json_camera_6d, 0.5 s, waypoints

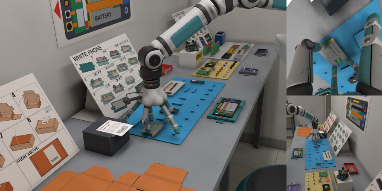R 37 104 1143, 5 92 40, 46 -37 80, 75, tips 0 -43 146, 109 -35 133, 27 38 146, -28 38 146, -108 -35 133. Base. Camera 576, -6 -92 -39
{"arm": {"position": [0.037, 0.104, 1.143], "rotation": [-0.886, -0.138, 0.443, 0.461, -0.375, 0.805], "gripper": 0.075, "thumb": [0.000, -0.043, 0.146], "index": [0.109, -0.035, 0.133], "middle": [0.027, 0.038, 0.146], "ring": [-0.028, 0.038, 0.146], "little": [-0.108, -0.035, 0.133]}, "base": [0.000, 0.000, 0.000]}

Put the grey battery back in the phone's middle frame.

{"arm": {"position": [0.037, 0.101, 1.140], "rotation": [-0.886, -0.138, 0.443, 0.461, -0.373, 0.805], "gripper": 0.061, "thumb": [0.000, -0.033, 0.143], "index": [0.099, -0.032, 0.140], "middle": [0.021, 0.029, 0.144], "ring": [-0.022, 0.030, 0.144], "little": [-0.098, -0.032, 0.140]}, "base": [0.000, 0.000, 0.000]}
